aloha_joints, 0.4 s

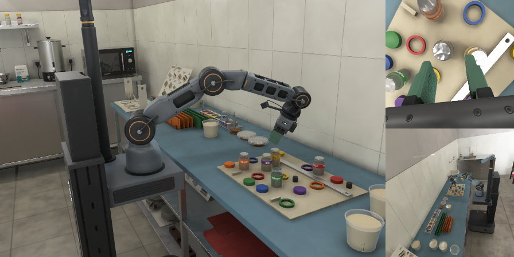R joints 22 53 57 10 96 21, 554 -167 945, -32 33 -89, 71 71 0, 43. Torso joints 466. Base. Camera -267 -1172 1390, 40 87 -30, 90 -43 -4
[0.391, 0.922, 0.992, 0.180, 1.672, 0.368, 0.45, 0.466, 0.000, 0.000, 0.000]

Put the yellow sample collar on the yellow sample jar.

[0.458, 0.937, 1.019, 0.176, 1.631, 0.352, 0.81, 0.466, 0.000, 0.000, 0.000]
